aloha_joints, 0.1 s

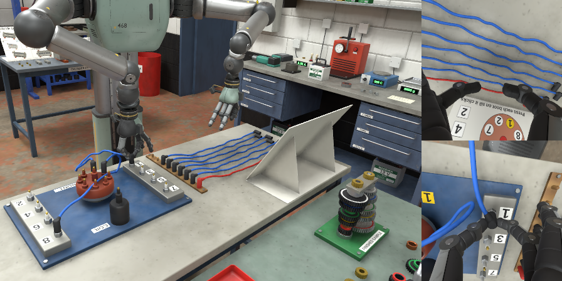R joints 83 32 -119 116 -61 -17 60, 376 -136 88, -3 3 -100, -35 94 4, 10, tips 0 -14 145, 23 78 145, 0 14 146, -23 78 145. L joints 87 57 -109 121 -71 -13 84, 411 272 157, 1 -1 -100, -38 93 -1, 30, tips 0 25 129, 23 -103 129, 0 -23 131, -23 -97 134. Torso joints 915. Base. Camera 1455 -568 672, -74 53 -41, 56 82 6
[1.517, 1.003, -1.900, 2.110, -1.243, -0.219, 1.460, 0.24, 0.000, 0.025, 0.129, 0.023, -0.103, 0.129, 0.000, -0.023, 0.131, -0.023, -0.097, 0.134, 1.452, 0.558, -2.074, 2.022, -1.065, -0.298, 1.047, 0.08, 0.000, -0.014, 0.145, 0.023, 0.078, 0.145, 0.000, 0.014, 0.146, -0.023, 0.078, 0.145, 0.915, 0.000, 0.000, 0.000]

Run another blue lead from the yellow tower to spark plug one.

[1.495, 1.123, -1.916, 2.121, -1.213, -0.242, 1.314, 0.24, 0.000, 0.025, 0.129, 0.023, -0.102, 0.130, 0.000, -0.023, 0.131, -0.023, -0.102, 0.129, 1.451, 0.556, -2.074, 2.021, -1.066, -0.300, 1.047, 0.09, 0.000, -0.014, 0.144, 0.023, 0.077, 0.146, 0.000, 0.015, 0.146, -0.023, 0.078, 0.145, 0.915, 0.000, 0.000, 0.000]
